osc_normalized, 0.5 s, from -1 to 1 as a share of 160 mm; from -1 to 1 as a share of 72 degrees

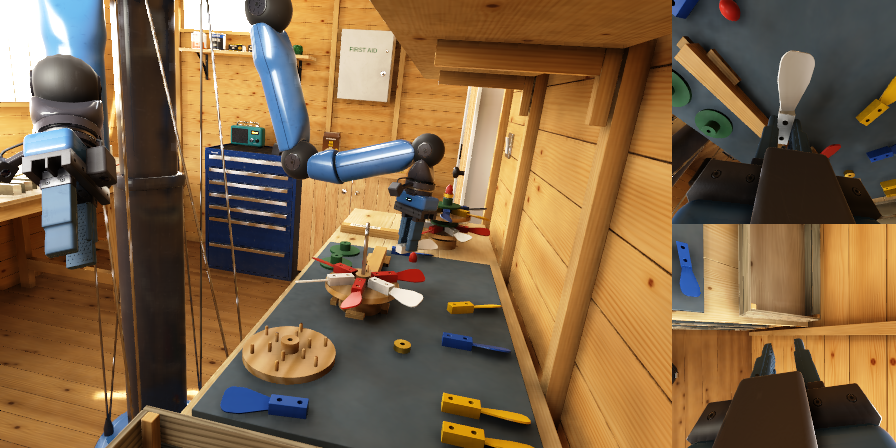R 506 -371 255, 64 -23 -73, 52 -57 64, 30. L 462 349 109, -3 -10 -99, 97 -25 0, 19. Base. Camera 1003 -512 432, -64 72 -27, 73 68 8

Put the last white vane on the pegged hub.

[0.000, 0.000, 0.000, 0.000, 0.000, 0.000, 0.37, -0.009, -0.411, 0.073, -0.002, -0.003, 0.270, 1.00, 0.000, 0.000, 0.000]
